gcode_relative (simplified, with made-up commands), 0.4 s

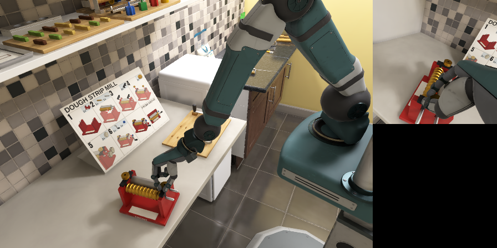R 379 419 986, -14 38 -91, 94 35 0, 0, tips 21 37 123, 21 56 124, 7 45 63. Base. Camera -51 699 1585, 59 -55 -59, -72 -69 -8

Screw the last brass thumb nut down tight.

G91 G1 X0.1 Y0.0 Z-0.6
M100 (thumb) 2.9 -8.0 4.2
M100 (index) -0.9 9.6 5.6
M100 (base) 0.1 0.0 0.0
